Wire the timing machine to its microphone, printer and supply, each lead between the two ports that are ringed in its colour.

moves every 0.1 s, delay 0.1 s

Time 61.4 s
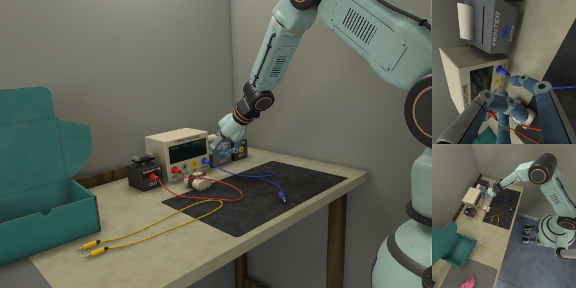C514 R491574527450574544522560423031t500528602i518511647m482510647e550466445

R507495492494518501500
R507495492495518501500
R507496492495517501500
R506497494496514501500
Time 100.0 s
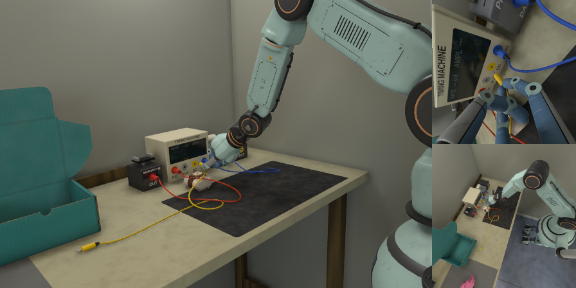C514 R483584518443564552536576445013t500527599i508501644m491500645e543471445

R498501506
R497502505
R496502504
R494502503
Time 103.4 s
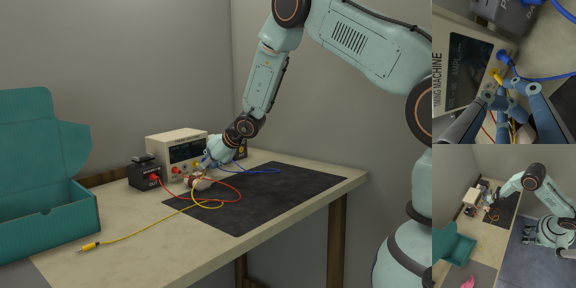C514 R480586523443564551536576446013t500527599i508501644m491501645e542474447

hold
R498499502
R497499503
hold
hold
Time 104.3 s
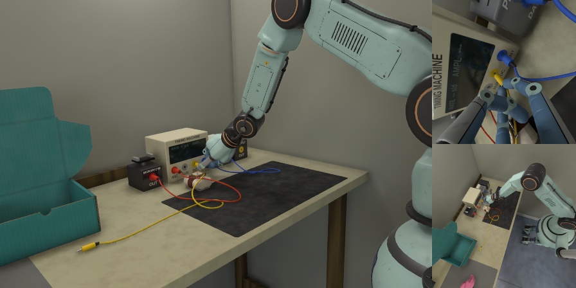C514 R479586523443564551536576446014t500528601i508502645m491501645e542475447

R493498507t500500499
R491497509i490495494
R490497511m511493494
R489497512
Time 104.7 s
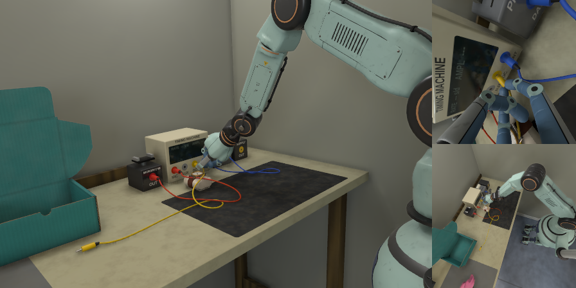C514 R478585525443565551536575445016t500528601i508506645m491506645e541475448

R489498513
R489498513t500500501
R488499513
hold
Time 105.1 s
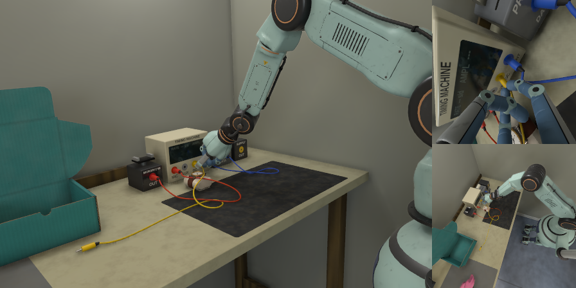C514 R477584526444565551537575445019t500528601i508510645m491509646e541476448

R489500512t500500501
hold
Rt500500499
R490501511
R492503508
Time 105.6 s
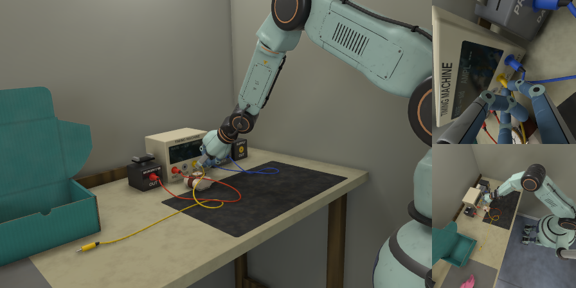C514 R477584526444566550537574444020t500528602i508511646m491510646e541476448

R495504505
R498505502
R500505500
R500503501
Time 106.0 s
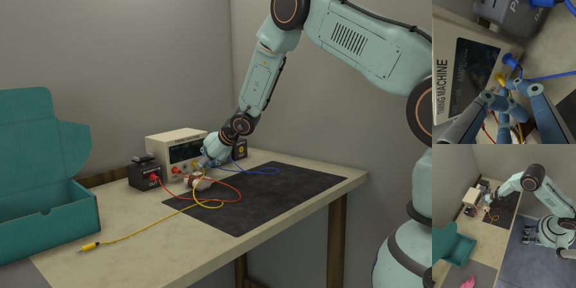C514 R477585525443565551536575445015t500528601i508505645m492504645e541476448

Rt500500501i490495494m511495494
Rt500500502i490497495m511496495
hold
Rt500500499i505503499m496503499
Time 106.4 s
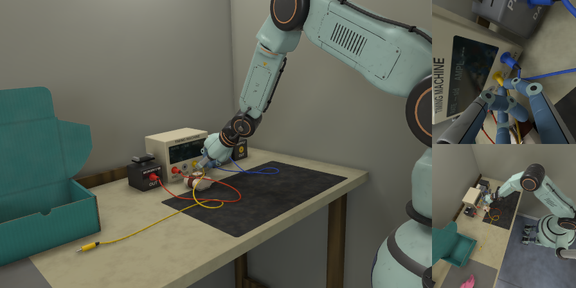C514 R478585525443564551536576445014t500528602i508503645m491502645e541476448

Ri509505499m491505499
hold
Ri510503499m491504499
Ri511503501m492505501
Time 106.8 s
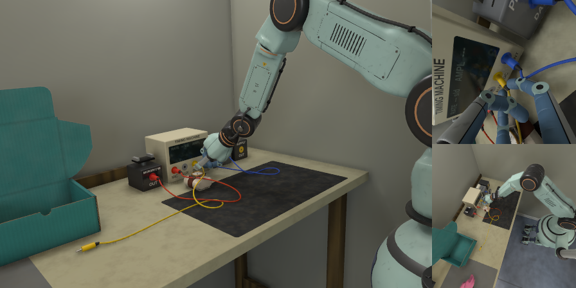C514 R477585525443564551536576446024t500528601i513508643m484506644e541476448

Rt500500501i507502503m497504502
Ri503501504m500503503
Rt500500502
hold
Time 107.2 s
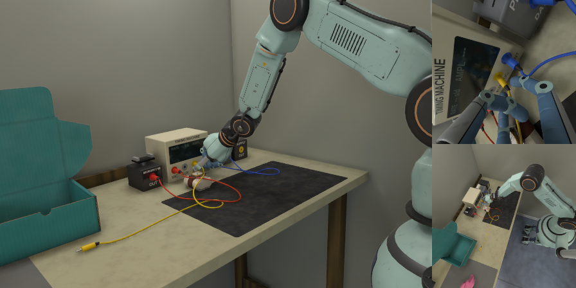C514 R477585525443564551536576446031t500528602i517511645m480510646e541476448

hold
hold
R501498499
R502494497
R503488493500499500500
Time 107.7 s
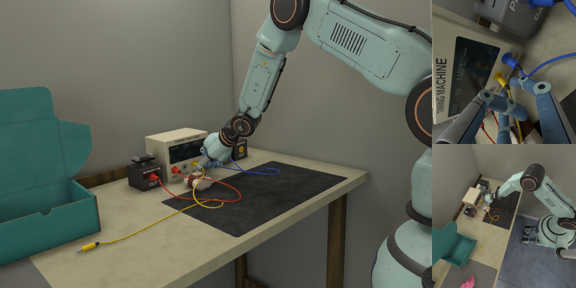C514 R477585525443564551536576446030t500528603i517511646m481510647e541475448

R503483487500498500500
R500480478501495499500
R494480470502491499500
R488482462502487499500
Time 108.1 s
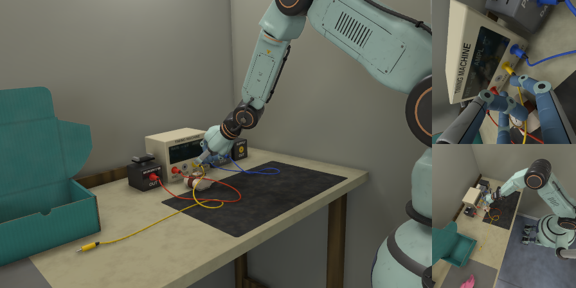C514 R477577517441564549539576449031t500528603i518510646m481510647e543469443

R484484456502483498500
R482487452502481498500
R482491451502481499500
R482495451501481499500
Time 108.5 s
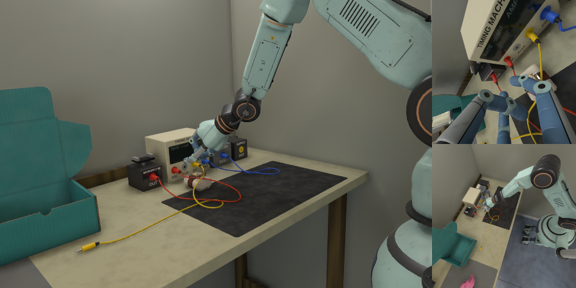C514 R470571498432564536552577463031t500528603i518510646m481510647e543460436

R481498452501481499500
R481499452501480499500
R481500452501480500500
R481500453501480500500
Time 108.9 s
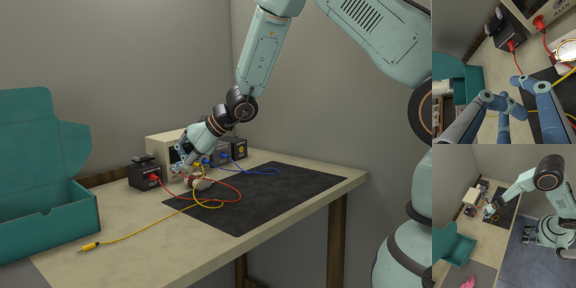C514 R461569477425564517561577481031t500528603i518510646m481510647e541457431

R482501453501481500500
R483501455501481500500
R483503455501480500500
R483506457500480500500
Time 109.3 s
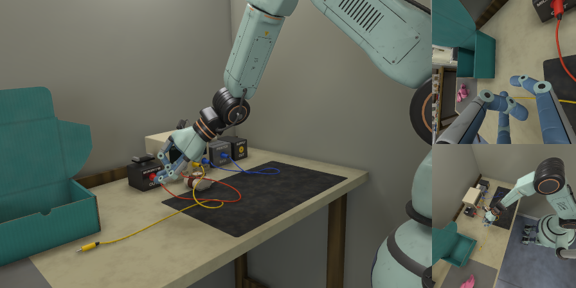C514 R453570457423564497564577500031t500528603i518510646m481510647e538457427

R482509458500481501500
R483512459501481501500
R484515459501481500500
R485514464500483500500
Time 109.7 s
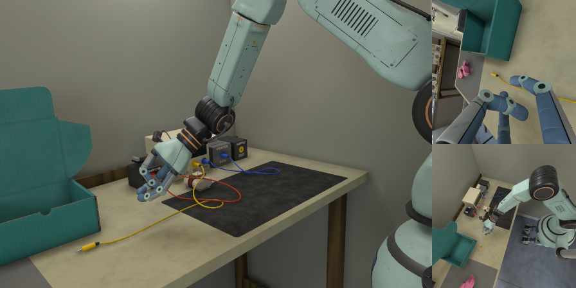C514 R445574438427564476561577520031t500528603i518510646m481510647e531461425

R488513469500485500500
R492510478500489500500
R495506487500493500500
R498502495
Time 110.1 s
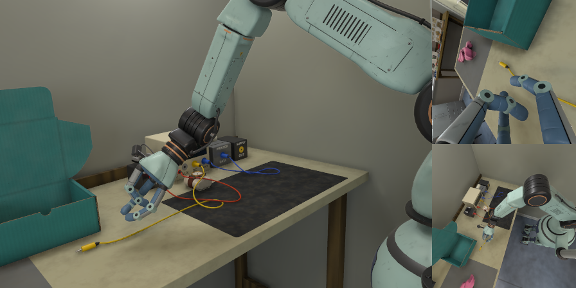C514 R440579426433564462556576531031t500528603i518510646m481510647e524467424

hold
R500500500
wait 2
R494503498500499500500
R487507496500498500500
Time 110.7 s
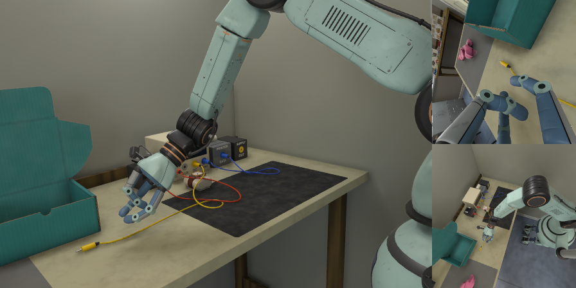C514 R440579425434564461556577532031t500528603i518510646m481510647e524467424

R480511494500497500500
R476513493501496501500
R474514492501496501500
R476513492500497500500
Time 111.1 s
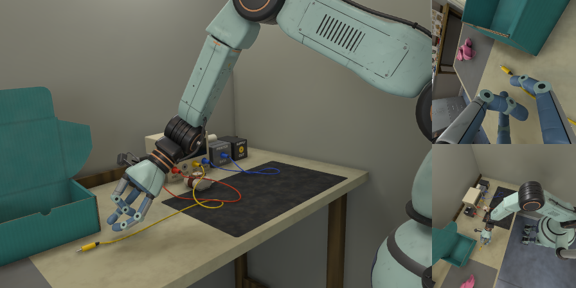C514 R432584423436564459554577535031t500528603i518510646m481510647e518474423

R484512493500498500500
R491511493
R496511495
R499510497
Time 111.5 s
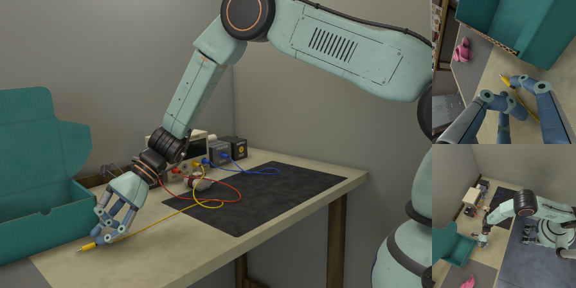C514 R424589420437564456553577537031t500528603i518510646m481510647e513481422

R500508499
R500506500
R500504500
Ri500502502m501503501
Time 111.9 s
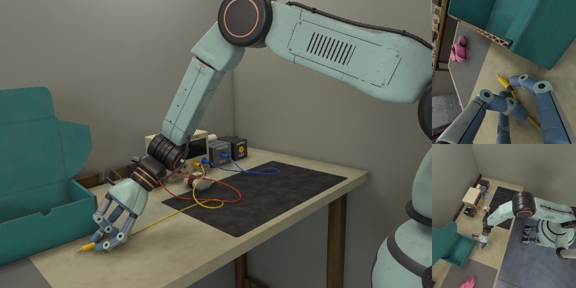C514 R424592419437564457553577537030t500528603i518509646m481509646e512484423

Ri500505502m501506501
Ri500507503m501508502
Ri490500501m511501501
Ri481492490m516495495
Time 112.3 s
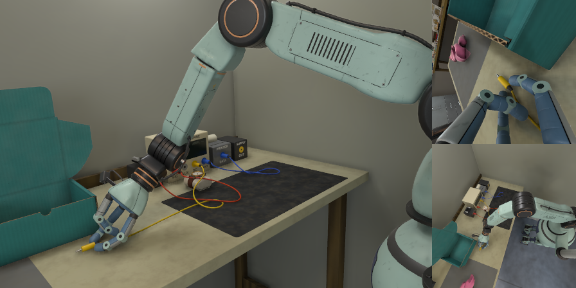C514 R424592419437564457553577537029t500528603i518509647m482509646e512484423

Rm514495495
Ri490496493m505500498
Rm505503499
Ri493501497m506503498
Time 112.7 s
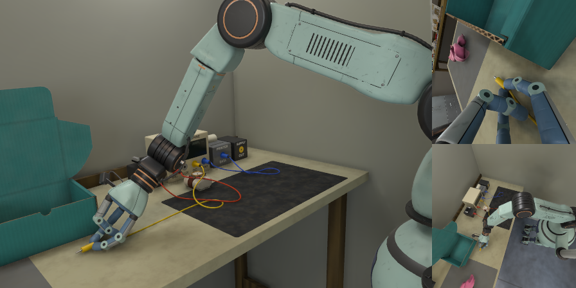C514 R424593419437564457553577537018t500528603i509503643m488505646e512484423

hold
hold
hold
hold
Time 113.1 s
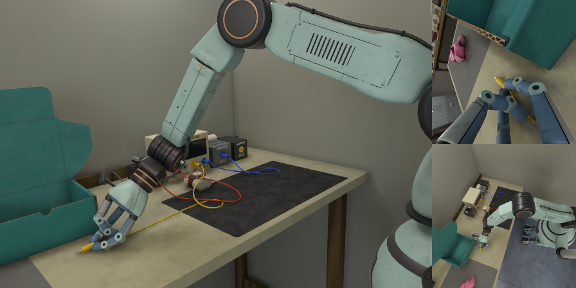C514 R424593419437564457553577537018t500528603i509504643m488506646e512484423

Ri509505499m491505500
Rm491505499
Ri509505499m491505499
Ri510505499m491506499
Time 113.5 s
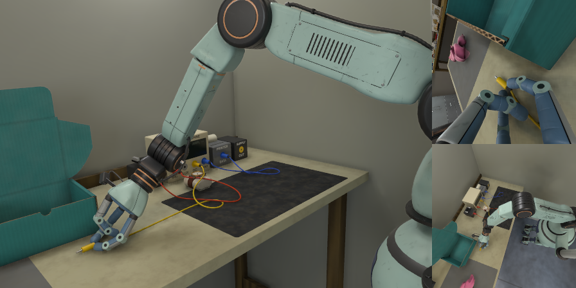C514 R424593419437564457553577537026t500528603i515507642m483507644e512484423

Ri505503500m490508501
Rt500500498i502501501m491510504
Ri500501502m497508504
Rt500500498m505504503
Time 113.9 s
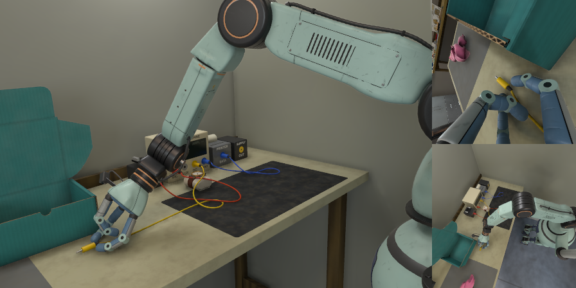C514 R424593419437564457553577537034t500528602i521510642m478510643e512484423

Ri499500500m512502501
Rm513503501
Rt500500501i498499499m513503501
Rt500500502m506504502
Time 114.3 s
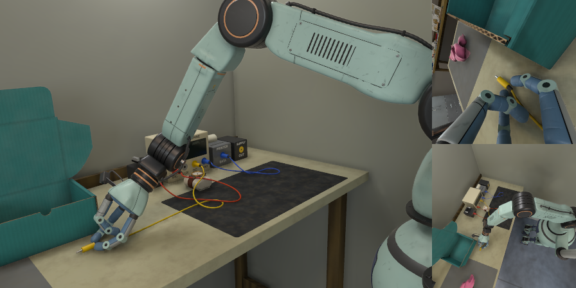C514 R424593419437564456553577537027t500528601i520510642m488508645e512484423

Rm497505503
Ri500501500m486507503
R499501500i501501500m487503500
R500498500m488499499
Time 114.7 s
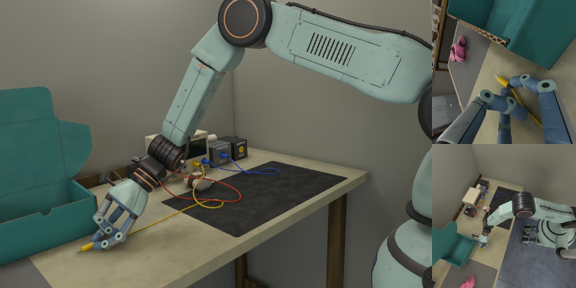C514 R424593419437564457553577537026t500528602i519510642m488508645e512484423

R500495499500499500500m488500498
R500494500500495500500i500500501m492501500
R500497500500493500500i499500503m500503502
R500502500500495500500m505503502
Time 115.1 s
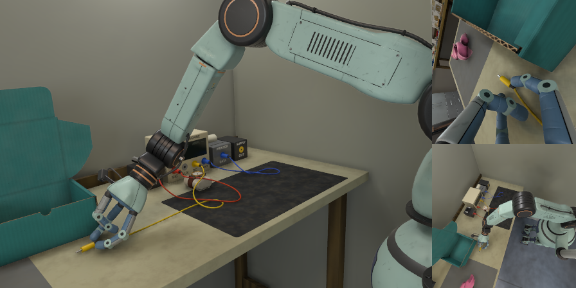C514 R424591419439564454551577539035t500528603i520510643m475508644e512483423

R500505500500497500500i498500503
R500506500
R500505500m502500500
Ri499501501m503502501
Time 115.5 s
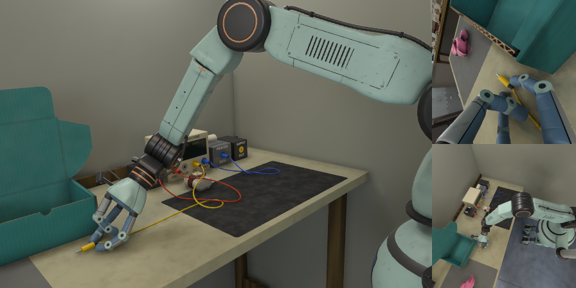C514 R424592419441564451549577541031t500528603i518509646m480509646e512486424

Ri499503502m504504502
Ri500505503m505507503
Ri500508503m504509503
Ri488498500m513499499
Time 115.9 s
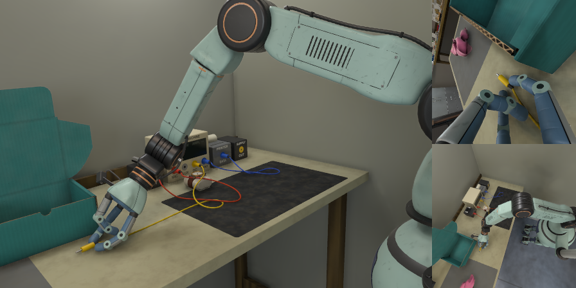C514 R424592419441564451549577541028t500528603i518509647m483508647e512486424

R499504500i481492490m519492490
Rm516492490
Ri490497493m510497494
Ri492501496
